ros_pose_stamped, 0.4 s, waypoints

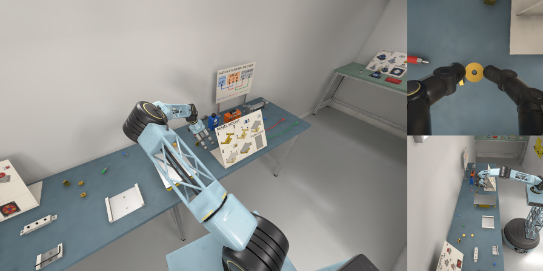R 828 -173 113, 4 -35 -94, -100 -9 -1, 23, tips 0 -25 176, 30 111 168, 0 21 178, -30 117 164. Base. Camera 17 170 928, 68 -30 -68, -40 -92 0
pose: {position: {x: 0.8284, y: -0.1732, z: 0.1129}, orientation: {x: 0.727, y: -0.664, z: 0.134, w: 0.115}}
gripper: {position: 0.0229}
thumb: {thumb_x: 0.0000, thumb_y: -0.0251, thumb_z: 0.1760}
index: {index_x: 0.0303, index_y: 0.1108, index_z: 0.1677}
middle: {middle_x: 0.0000, middle_y: 0.0211, middle_z: 0.1782}
ring: {ring_x: -0.0303, ring_y: 0.1170, ring_z: 0.1637}
base: {forward: 0.0000, left: 0.0000, turn_left: 0.000}

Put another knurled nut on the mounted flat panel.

pose: {position: {x: 0.7707, y: -0.0949, z: 0.1592}, orientation: {x: 0.865, y: -0.487, z: 0.119, w: 0.003}}
gripper: {position: 0.0081}
thumb: {thumb_x: 0.0000, thumb_y: -0.0214, thumb_z: 0.1750}
index: {index_x: 0.0303, index_y: 0.1105, index_z: 0.1680}
middle: {middle_x: 0.0000, middle_y: 0.0155, middle_z: 0.1764}
ring: {ring_x: -0.0303, ring_y: 0.1178, ring_z: 0.1632}
